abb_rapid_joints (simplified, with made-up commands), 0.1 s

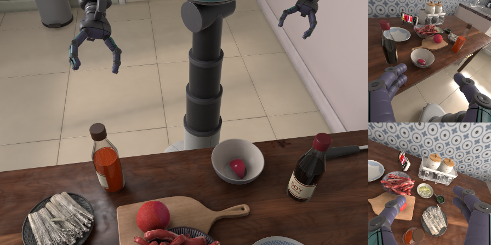R joints 148 5 -89 143 -62 71 111, 175 -464 410, 69 -54 -47, -38 -84 40, 56, tips 0 -35 97, 8 32 97, -8 32 97. L joints 115 61 42 139 21 -1 -25, 257 50 304, 21 -88 -42, -94 -30 14, 56, tips 0 35 96, 8 -32 97, -8 -32 97. Torso joints 469. Camera 637 -669 783, -50 45 -74, 67 74 -1
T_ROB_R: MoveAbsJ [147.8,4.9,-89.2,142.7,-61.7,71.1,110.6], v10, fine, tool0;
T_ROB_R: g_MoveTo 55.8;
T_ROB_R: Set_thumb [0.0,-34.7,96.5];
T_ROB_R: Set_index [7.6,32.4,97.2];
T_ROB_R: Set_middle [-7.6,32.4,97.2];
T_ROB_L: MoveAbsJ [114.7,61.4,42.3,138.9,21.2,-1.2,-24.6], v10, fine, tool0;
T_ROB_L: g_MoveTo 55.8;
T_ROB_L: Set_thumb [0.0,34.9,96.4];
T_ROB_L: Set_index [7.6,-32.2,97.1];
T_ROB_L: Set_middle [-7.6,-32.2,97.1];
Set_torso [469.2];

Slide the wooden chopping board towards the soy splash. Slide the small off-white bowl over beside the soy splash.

T_ROB_R: MoveAbsJ [144.0,4.3,-83.7,140.9,-63.2,69.7,108.9], v300, fine, tool0;
T_ROB_R: g_MoveTo 42.6;
T_ROB_R: Set_thumb [0.0,-29.8,96.5];
T_ROB_R: Set_index [7.6,23.4,97.2];
T_ROB_R: Set_middle [-7.6,23.4,97.2];
T_ROB_L: MoveAbsJ [103.1,59.9,54.6,140.7,24.3,9.9,-19.9], v500, fine, tool0;
T_ROB_L: g_MoveTo 41.2;
T_ROB_L: Set_thumb [0.0,29.9,96.4];
T_ROB_L: Set_index [7.6,-21.2,97.1];
T_ROB_L: Set_middle [-7.6,-21.2,97.1];
